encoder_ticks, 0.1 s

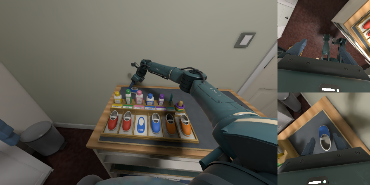R joints 86 33 -87 47 -81 59 -25, 703 -267 81, 42 29 -86, 58 -82 0, 59. L joints 119 61 -88 123 117 -105 66, 329 237 252, 0 0 -100, 0 -100 0, 110. Torso joints 327. Base. Camera 109 -37 461, 73 -35 -59, -43 -90 0
3022,2424,1057,2584,1127,2724,1767,59,3401,2747,1050,3448,3384,853,2795,110,327,0,0,2048

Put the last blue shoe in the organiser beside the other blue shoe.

3010,2419,1057,2575,1127,2712,1762,59,3401,2746,1050,3448,3384,853,2795,110,327,0,0,2048
